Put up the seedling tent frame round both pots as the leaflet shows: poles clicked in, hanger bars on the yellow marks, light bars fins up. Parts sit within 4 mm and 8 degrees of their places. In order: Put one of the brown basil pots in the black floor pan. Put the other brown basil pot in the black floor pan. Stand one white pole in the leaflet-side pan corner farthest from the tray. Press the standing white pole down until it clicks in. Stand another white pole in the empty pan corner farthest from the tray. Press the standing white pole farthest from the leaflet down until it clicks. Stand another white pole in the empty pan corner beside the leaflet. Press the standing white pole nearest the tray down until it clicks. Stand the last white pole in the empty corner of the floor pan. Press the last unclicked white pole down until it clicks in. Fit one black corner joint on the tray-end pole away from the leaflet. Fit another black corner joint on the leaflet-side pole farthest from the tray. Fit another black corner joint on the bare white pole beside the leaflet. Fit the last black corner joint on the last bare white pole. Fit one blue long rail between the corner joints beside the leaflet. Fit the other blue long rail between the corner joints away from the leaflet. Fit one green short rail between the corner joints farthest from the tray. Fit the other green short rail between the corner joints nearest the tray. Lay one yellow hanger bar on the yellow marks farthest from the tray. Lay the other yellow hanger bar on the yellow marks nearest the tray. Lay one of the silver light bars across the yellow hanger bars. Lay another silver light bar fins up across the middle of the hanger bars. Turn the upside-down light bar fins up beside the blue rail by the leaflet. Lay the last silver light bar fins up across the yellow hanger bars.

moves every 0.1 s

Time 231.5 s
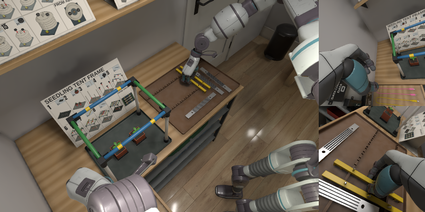C556 R545744468511599513427517434009t521544653i533573654m509573654e641614490 L461641277499600500592501461036t521470654i534414655m509414654e557571177

Rt505536484m498481491
Rt504535485i497482493
hold
hold
hold
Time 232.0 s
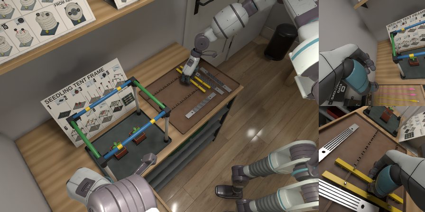C556 R545744468511599513427517434008t522545653i533573654m509572654e641614490 L461641277499600500592501461036t521470654i534414655m509414654e557571177

R500494500
R500487500
R500479500
R500473499e515495498
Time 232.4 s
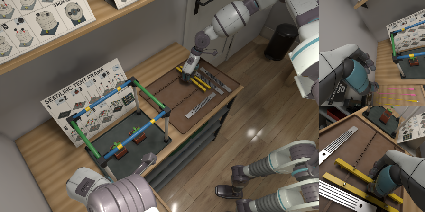C556 R545739468511599513427517434008t522545653i533573654m509572654e644612489 L461641277499600500592501461036t521470654i534414655m509414654e557571177

R497464496 Le500500500
R493457492499500500500
R486450487
R486454481
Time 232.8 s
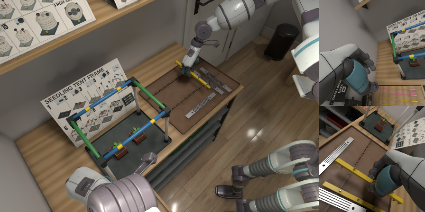C556 R542722465511599512427516434008t522545653i533573654m509572654e650608489 L461641277499600500592501461036t521470654i534414655m509414654e557571177

R481453478
R478453475499500500500
R476456472
R475458471
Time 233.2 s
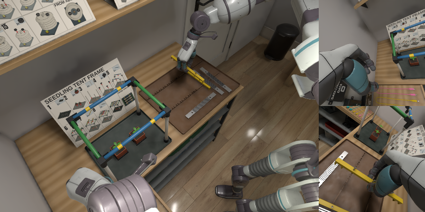C556 R534702454511599511427516433008t522545653i533573654m509572654e649608489 L461641277499600499592501461036t521470654i534414655m509414654e557571177

R474461470499500501500
R473462469
R472463468t504534485m498480490
R471465466
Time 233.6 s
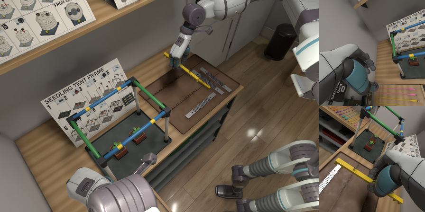C556 R523686441510599510427514433008t521545653i533573654m508572654e640611490 L461641277499600499592501461036t521470654i534414655m509414654e557571177

R470467465
R469469464499500501500
R468470464
R468472463499500501500e455508496
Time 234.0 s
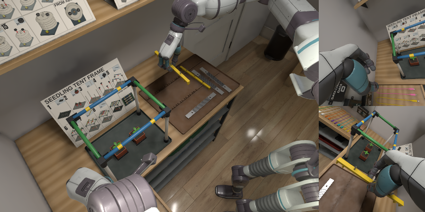C556 R510672426509599509427513433007t521545653i532574654m506571654e623617490 L461641277499600499592501461036t521470654i534414655m509414654e557571177

R468474462e453505494
R467475461
R466478460499500501500t503534485
R465479460
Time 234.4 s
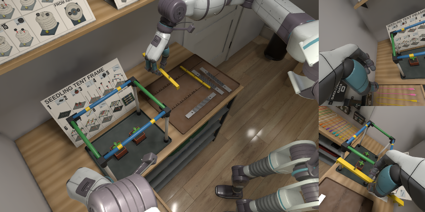C556 R496662410509599508427512433007t521545653i532574654m506571654e602619486 L461641277499600499592501461036t521470654i534414655m509414654e557571177

R465481460
R466483459e449500481
R465485458499500501500e451498479
R465487458
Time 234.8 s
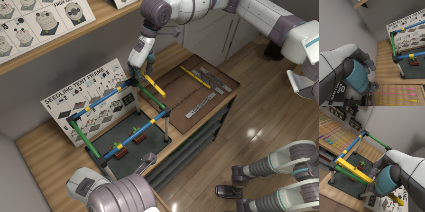C556 R481654392508599507427511433007t521545653i532574654m506571654e580620478 L461641277499600499592500461036t521470654i534414655m509414654e557571177

R464490458
R463492457500500502500t502534486
R464495457499500502500
R464499457e459498468
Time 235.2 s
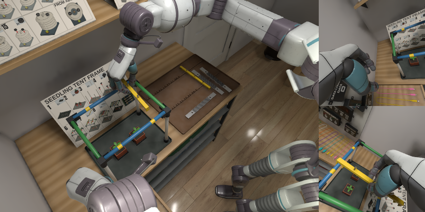C556 R466651374508600506427510433007t521545653i532573654m506571654e560620465 L461641277499600499592501461036t521470654i534414655m509414654e557571177

R464502458
R464505458
R465512458
R466518460499500502500
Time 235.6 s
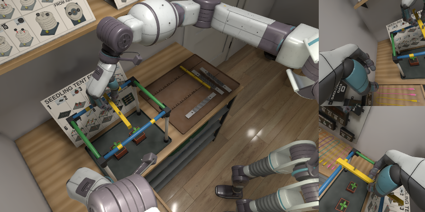C556 R451653356508600506427510433007t521544653i532573654m506571654e543621450 L461641277499600499592501461036t521470654i534414655m509414654e557571177

R471525467e477508472
R479529477
R489526488t502534485m501481489
R497519497
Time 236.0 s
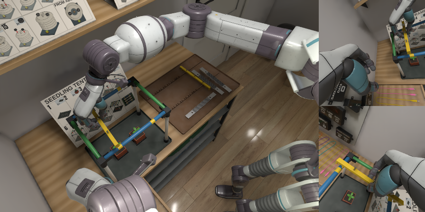C556 R441663345507600505427509433007t521544653i532573654m506571654e535625440 L461641276499600499592500461036t521470654i534414655m509414654e557571177

R500510502
hold
hold
hold
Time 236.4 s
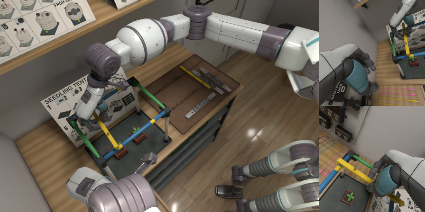C556 R441666346506600505426508433007t520544653i532573654m504571654e536626440 L461641277499600500592501461036t521470654i534414655m509414654e557571177

R501501500
R502502500499495500500t501534485m504481489
R502503500499491499500
R501505500499493499500
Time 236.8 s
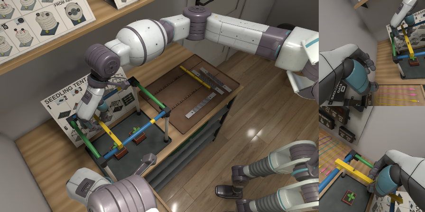C556 R442667346506600505431508428007t520544653i532572654m513572654e536627440 L461641277499600500592501461036t521470654i534414655m509414654e557571177

R500505499m495483492
R500505500
R500505500i498485494
R500505500t503535485m496481490
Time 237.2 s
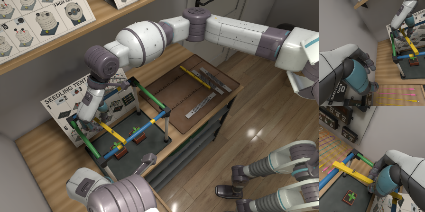C556 R442669345506600504433508426007t519544653i532571654m511572654e536629440 L461641277499600500592501461036t521470654i534414655m509414654e557571177

R500506500
R500505500
R500505500t504535485
R500503500
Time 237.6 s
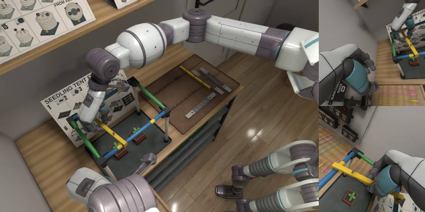C556 R442671345506600505433507427007t519544653i533571654m513572654e536630440 L461641277499600500592501461036t521470654i534414655m509414654e557571177

R500500500
hold
Rt505535485
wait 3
Rt505533486i498486494
Rt502517495i499493498m497491496
Rt499500500i499500500m500499500
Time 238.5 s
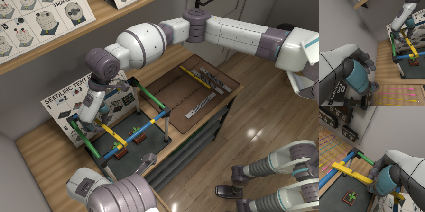C556 R442671345506600505433508426007t520544653i534571654m513572654e536630440 L461641277499600500592501461036t521470654i534414655m509414654e557571177

Rt500499500i499501500m500501500
hold
Rt500500499i500501500m500501500
Rt500499500i500502500m500501500
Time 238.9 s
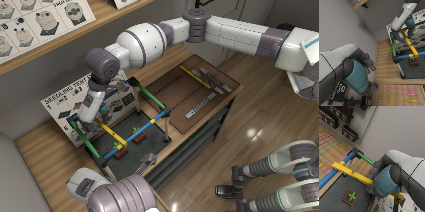C556 R442671345506600504433508426012t520541653i533573654m513574654e536630440 L461641277499600500592501461036t521470654i534414655m509414654e557571177

Rt500495500i500506500m500505500
Rt501494500i501507500m500507500
Rt501496500m498505500
Ri500502500m497502500
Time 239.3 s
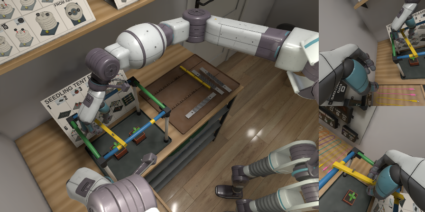C556 R442671345506600504433508426022t520536653i533579654m513579654e536630440 L461641277499600500592501461036t521470654i534414655m509414654e557571177

R500496500t501501500m497499500
R500490500t501502500i500501500m498499500
R501482501i500498500m499498500
R502477502t501504499i500500501
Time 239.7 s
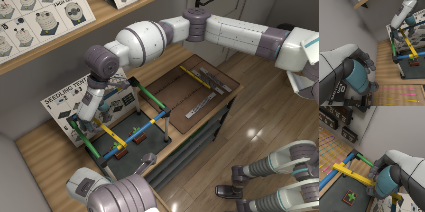C556 R442667345506600504433507426022t521537653i534580654m509579654e536628440 L461641277499600500592501461036t521470654i534414655m509414654e557571177

R510475510t501511497i499496499m499495498
R521476521t501500500i500499500m500499500
R530480532t500503499i500498499m500498499
R535485538500501499500t501506498i500496499m500497499e531492536
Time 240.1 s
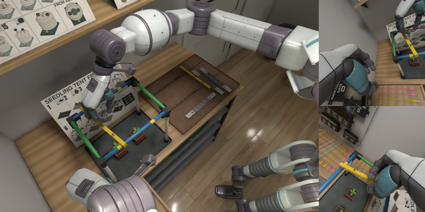C556 R449658353506600505433507427015t522542652i533578654m509577654e542625448 L461641276499600500592501461036t521470654i534414655m509414654e557571177

R537492541t500497501i500502501m500501501e535494538
R538497540501501499500t499495502i500501501e538496537
R538503540t499492502e540500535
R538503539e542499533
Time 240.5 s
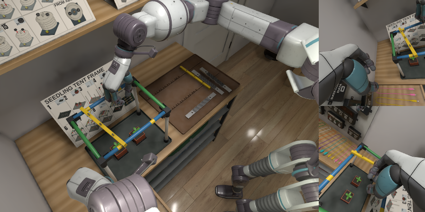C556 R465656370506600505431508428018t521539653i533578655m509577654e558623464 L461641277499600500592501461036t521470654i534414655m509414654e557571177

R538507540501501498500m500501500e544500531
R538510540e546500529
R537511540e547499527
R537514539500501498500e549499525
